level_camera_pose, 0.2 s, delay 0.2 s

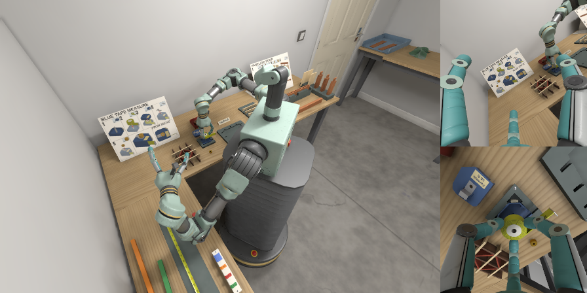R -130 902 973, 0 100 0, 72 0 -70, 40, tips 0 -27 147, 24 14 146, -25 15 146. L -234 606 504, -25 7 97, 97 -3 25, 142, tips 0 82 147, 71 -41 147, -71 -41 147. Base. Camera 979, -2 73 69, 100 3 0
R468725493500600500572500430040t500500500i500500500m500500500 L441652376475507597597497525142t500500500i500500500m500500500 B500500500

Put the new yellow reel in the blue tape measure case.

R467726494501600500572499431025t500508497i489494495m512494496
